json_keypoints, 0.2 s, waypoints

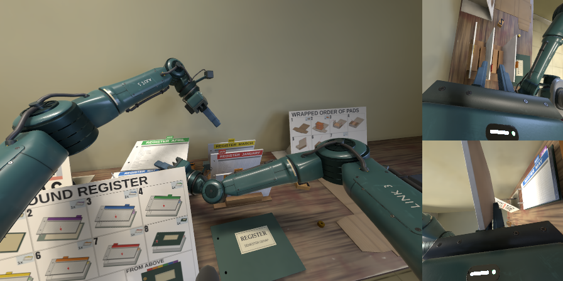R 472 163 175, 50 87 1, 14 -7 -99, 5. L 579 -28 284, -10 -64 -76, -98 -5 17, 24. Base. Camera 119 -2 498, 84 -2 -54, -2 -100 0
{"right": {"points": [412.7, 59.2, 174.4, 470.8, 164.1, 187.7, 474.2, 162.4, 163.3]}, "left": {"points": [590.4, 49.3, 375.4, 557.6, -29.2, 288.0, 600.5, -26.9, 280.6]}, "base": [0.0, 0.0, 0.000]}

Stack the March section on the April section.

{"right": {"points": [414.2, 87.6, 141.5, 470.1, 193.6, 153.4, 472.5, 192.6, 133.4]}, "left": {"points": [599.0, 50.3, 356.8, 572.8, -29.0, 267.9, 615.9, -25.6, 262.8]}, "base": [0.1, 0.1, 0.000]}
